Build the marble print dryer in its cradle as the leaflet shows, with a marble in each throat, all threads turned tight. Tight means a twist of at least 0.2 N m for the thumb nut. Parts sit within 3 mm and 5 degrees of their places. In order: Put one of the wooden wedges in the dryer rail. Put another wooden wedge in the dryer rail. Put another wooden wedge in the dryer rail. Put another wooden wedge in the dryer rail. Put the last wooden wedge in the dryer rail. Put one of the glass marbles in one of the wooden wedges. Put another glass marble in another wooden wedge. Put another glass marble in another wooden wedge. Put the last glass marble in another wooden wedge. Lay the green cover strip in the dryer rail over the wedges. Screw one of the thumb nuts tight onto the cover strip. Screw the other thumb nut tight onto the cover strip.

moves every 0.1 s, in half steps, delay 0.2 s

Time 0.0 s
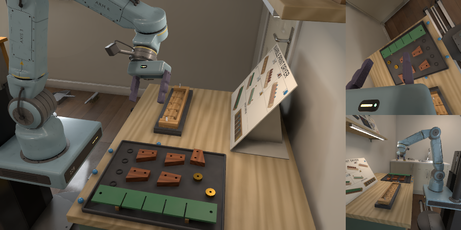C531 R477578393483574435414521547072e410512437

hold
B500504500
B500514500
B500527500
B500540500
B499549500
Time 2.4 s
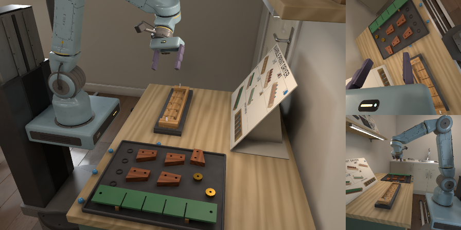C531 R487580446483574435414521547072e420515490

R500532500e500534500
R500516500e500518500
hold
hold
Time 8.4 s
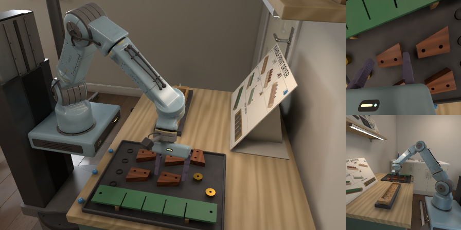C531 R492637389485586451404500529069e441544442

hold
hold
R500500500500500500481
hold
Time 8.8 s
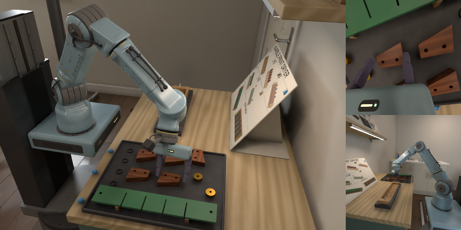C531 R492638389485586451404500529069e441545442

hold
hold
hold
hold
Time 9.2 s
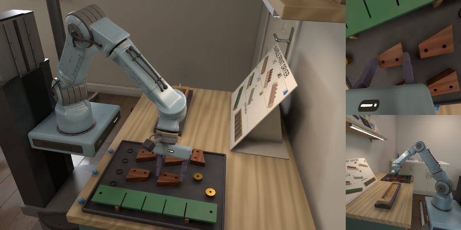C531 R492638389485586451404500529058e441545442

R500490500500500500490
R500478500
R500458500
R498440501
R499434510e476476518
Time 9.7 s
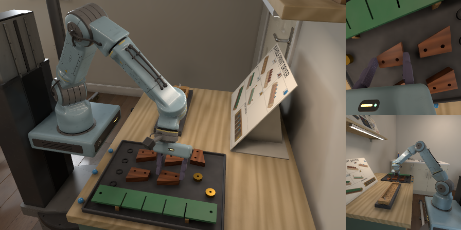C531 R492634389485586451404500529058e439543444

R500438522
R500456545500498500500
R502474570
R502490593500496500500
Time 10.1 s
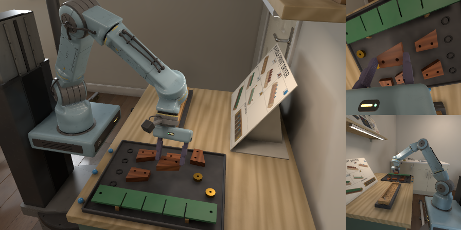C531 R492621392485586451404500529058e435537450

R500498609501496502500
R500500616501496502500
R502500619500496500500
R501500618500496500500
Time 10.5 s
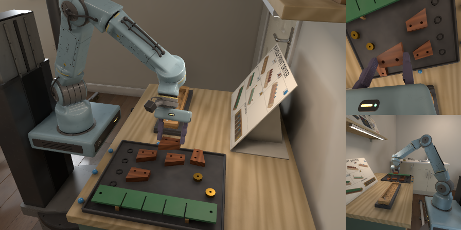C531 R493619413487586450403500526058e433531461

R500500616500496500500e496486538
R500500616501496502500
R500500616501496502500
R502502619502496499500
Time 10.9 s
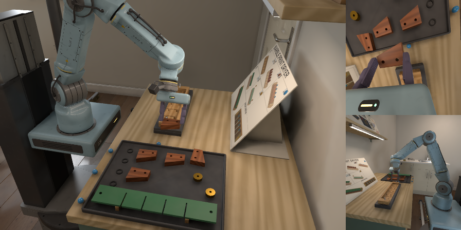C531 R493619439488586450403500523058e432528470

R500502616502496499500
R501504606501496502500
R500506597501496502500
R500508571
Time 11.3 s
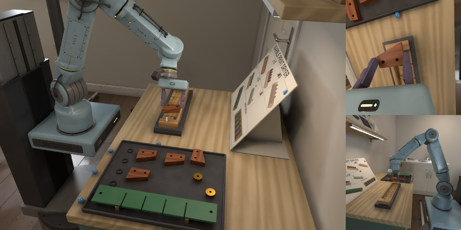C531 R493619464490586450402500520058e434527479

R501510547
R502510522
R500508507
hold
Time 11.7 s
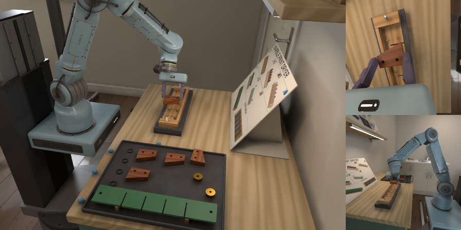C531 R494621478490586450402500518058e437528481

R500502500
hold
hold
hold
hold
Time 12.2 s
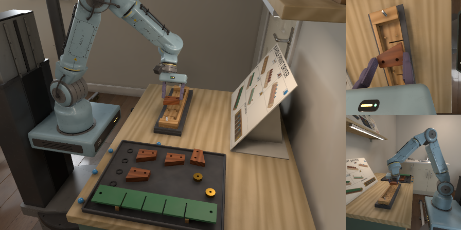C531 R494622479490586450402500518058e438528481

hold
R502504499
R501510497
R501518497
R499520498e514510489
R501518497
R501512497
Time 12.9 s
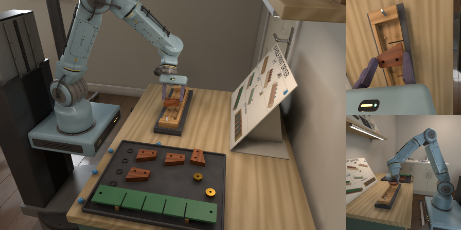C531 R494625478490586450402500518058e440530480

R500512500
R500514500
R500514500
R500512500
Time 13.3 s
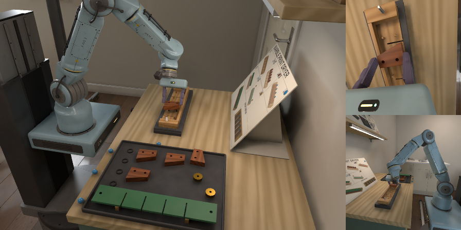C531 R494628478490586450402500518058e442531479

R500510500
R502508499
hold
hold
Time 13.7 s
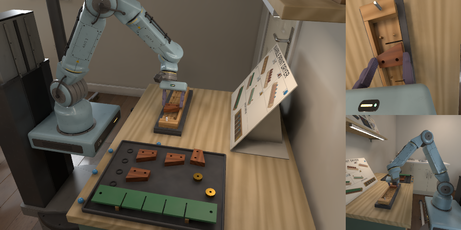C531 R494630478490586450402500518058e443532479

R500500500
hold
R500500500500502500511
R498500501
hold
R498500501
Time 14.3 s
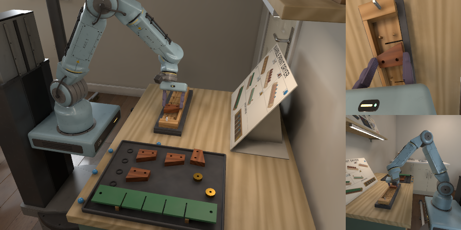C531 R494631478490586450402500519063e444532479

R497498499
hold
R498500501
hold
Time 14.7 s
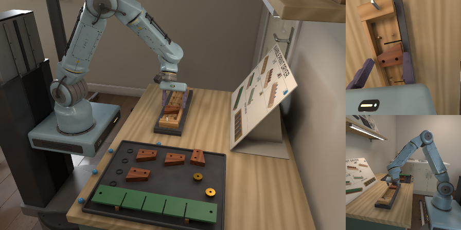C531 R493630478490586450402500519069e443532479

hold
hold
R500490500
R499478498
R498462497
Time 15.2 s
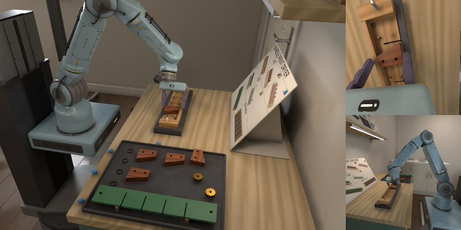C531 R493630478490586450402500519069e443531479

R498456489
R491466470500498500500
R483482444
R475492419502498499500
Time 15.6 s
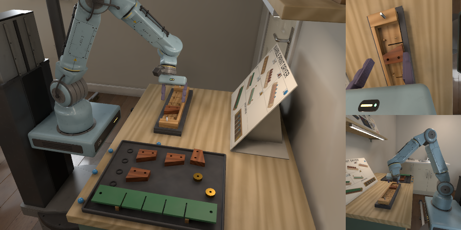C531 R492622475490586450402500519069e436528480

R469498399502496499500
R464500388502496499500
R465500385
R462500384502496499500
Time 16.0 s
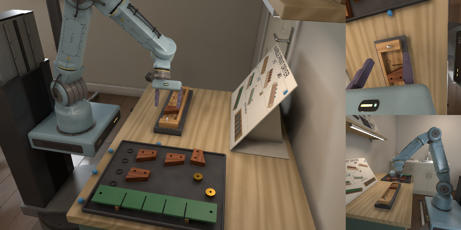C531 R486621454492587451401500516069e427525477

R464500388
R464504388503496501500e480502465
R468512394e486506459
R471518409502498499500
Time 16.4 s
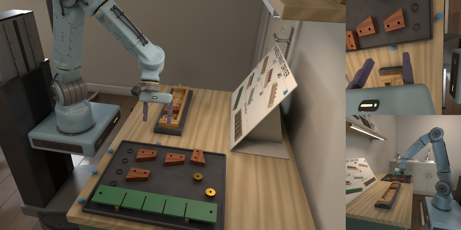C531 R478621430493588452401500514069e421524472

R479524433
R489530460500498500500
R495534482
R500528496
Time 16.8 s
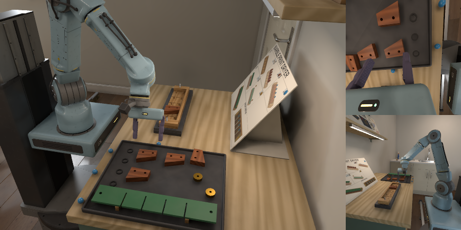C531 R473627414494588453401500513069e421527464

R500522500
R501516502
R500510500
R500504500
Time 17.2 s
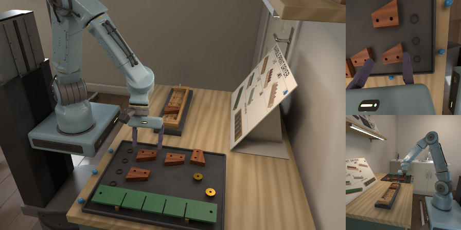C531 R473632414494588453401500512069e423528461

hold
R500500500
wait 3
R500506500
R499512503
R499514503
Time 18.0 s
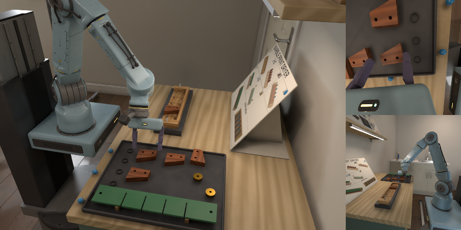C531 R472632414494588453401500512069e424529461

R499514503
R501514502
R503514501
R504512500
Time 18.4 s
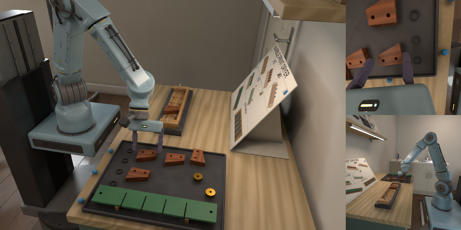C531 R472635414494588453401500512069e426530459

R506508498
hold
hold
R500500500499502498481
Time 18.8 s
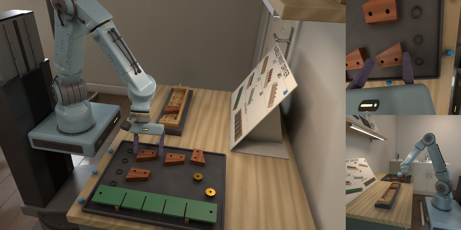C531 R473638414494588453401500512069e427531458

hold
R500500500500500500500
hold
hold
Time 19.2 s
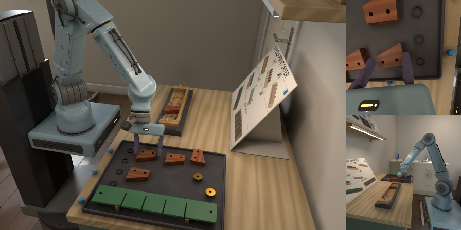C531 R473638414494588453401501513058e427530458

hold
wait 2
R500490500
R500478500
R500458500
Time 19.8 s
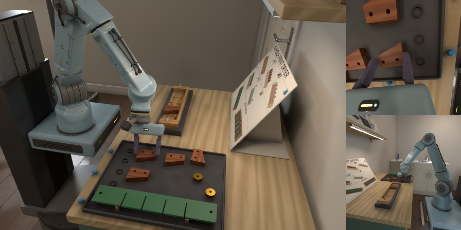C531 R473637414494588453401500513058e427530459

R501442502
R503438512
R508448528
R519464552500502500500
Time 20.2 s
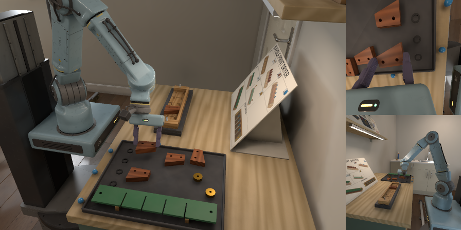C531 R474626415494588453401501513059e421526465

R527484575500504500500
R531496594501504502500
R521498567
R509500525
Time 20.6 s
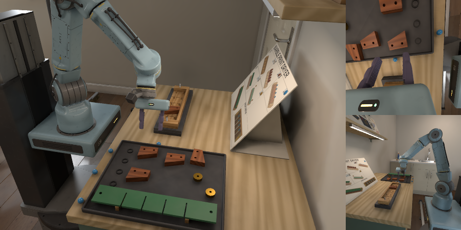C531 R479621430493588453401500515050e421525472

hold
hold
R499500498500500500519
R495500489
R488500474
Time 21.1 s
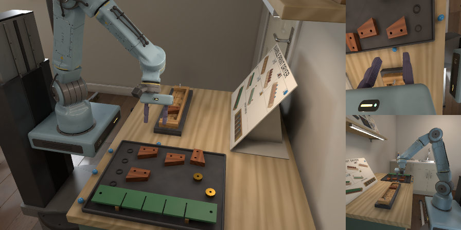C531 R480621433493588453401500515050e422525472

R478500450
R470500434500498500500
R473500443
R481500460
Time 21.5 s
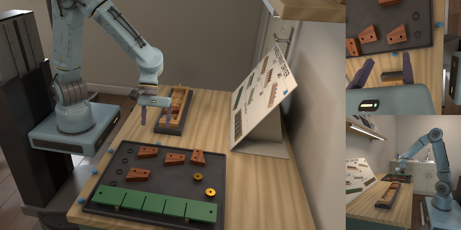C531 R477621426493588453401500515069e420525470

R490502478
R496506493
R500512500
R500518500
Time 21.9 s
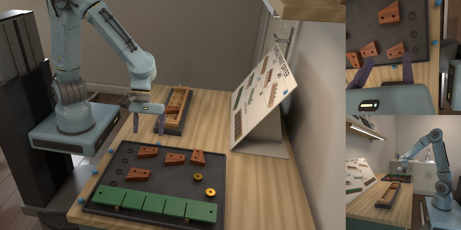C531 R473621418493588453401500514069e419525469

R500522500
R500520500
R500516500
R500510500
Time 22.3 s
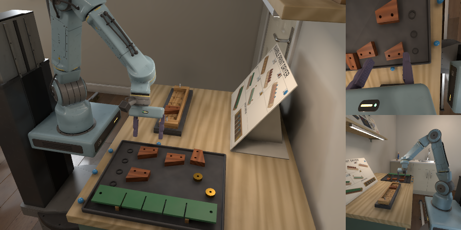C531 R473625418493588453401500514069e421526467

R500504500
R500502500
hold
hold
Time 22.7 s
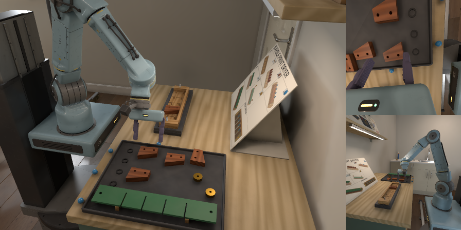C531 R473627418493588453401500514069e422526466

hold
R500506500
R500516500
R500528500
R500534500
R502530499
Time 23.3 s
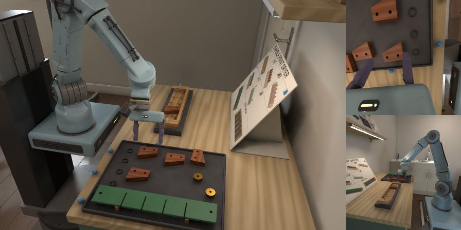C531 R473630418493588453401500514069e424527464

R500522500500498500500
R503516501
R503514501
R504510500
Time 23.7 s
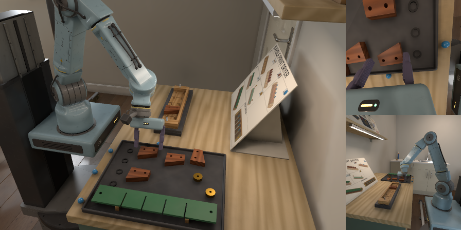C531 R473636418494588453401500513069e427529462

R506508498
hold
hold
R500498500500500500481
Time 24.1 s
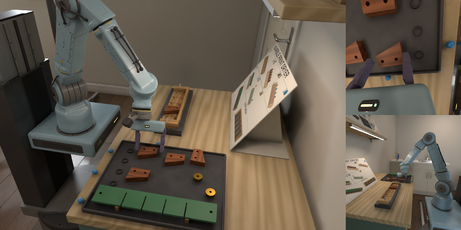C531 R474638418494588453401500513069e429530461

R500500500
hold
hold
hold
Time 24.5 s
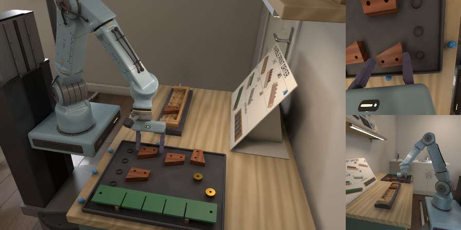C531 R474638418494588453401500513058e429530461

hold
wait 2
R500490500
R500478500
R500460500
